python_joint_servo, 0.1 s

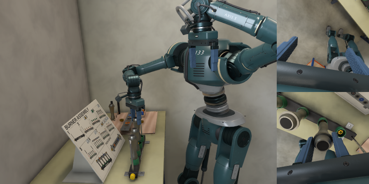R joints 73 30 -83 106 -104 93 65, 416 -81 171, 1 0 -100, 18 -98 0, 41. L joints 146 71 -103 119 127 -115 54, 290 308 475, 1 0 -100, 0 -100 0, 110. Torso joints 478. Base. Camera 842 1045 615, -36 -90 -24, -92 39 -8
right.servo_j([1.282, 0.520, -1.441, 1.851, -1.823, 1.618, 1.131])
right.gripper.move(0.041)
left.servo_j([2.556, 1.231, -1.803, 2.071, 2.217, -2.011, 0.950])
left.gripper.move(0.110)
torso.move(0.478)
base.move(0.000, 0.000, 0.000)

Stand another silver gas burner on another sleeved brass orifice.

right.servo_j([1.264, 0.522, -1.452, 1.848, -1.851, 1.593, 1.128])
right.gripper.move(0.031)
